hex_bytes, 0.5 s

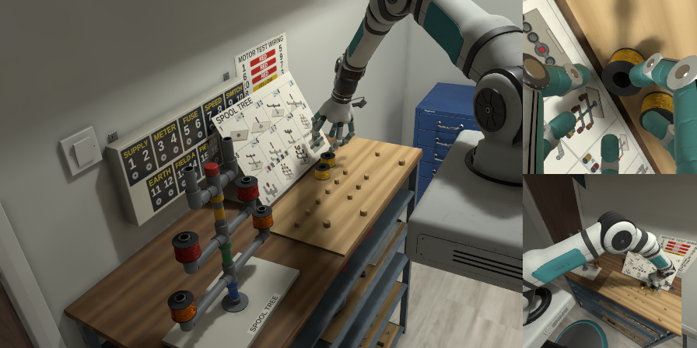R 144 668 1331, -25 95 16, -41 4 -91, 64, tips 0 -40 146, 38 -12 146, 23 32 146, -24 33 146, -38 -13 146. Base. Camera 767, -5 50 86, 100 10 0

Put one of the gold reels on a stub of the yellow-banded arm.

8BE82DA86800800800982800800800800800800800800800800800800800800800800800800
